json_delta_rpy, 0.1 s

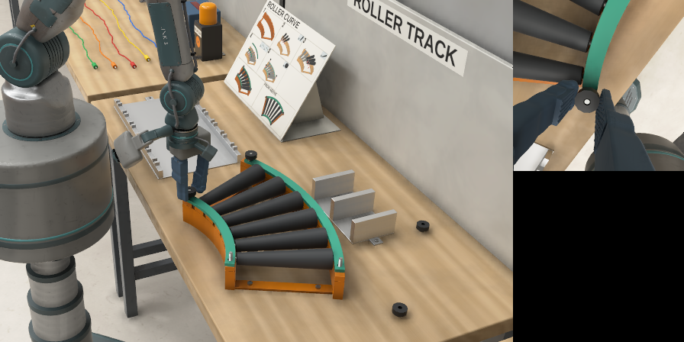R 218 -297 933, -1 0 -100, -100 0 1, 27. Base. Camera -552 -1433 1838, 56 64 -52, 77 -64 3

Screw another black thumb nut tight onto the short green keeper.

{"arm": {"position": {"x": 0.7, "y": 2.5, "z": 0.0}, "rotation": {"roll": 0.0, "pitch": 0.1, "yaw": -11.7}, "grip": 0.01}}
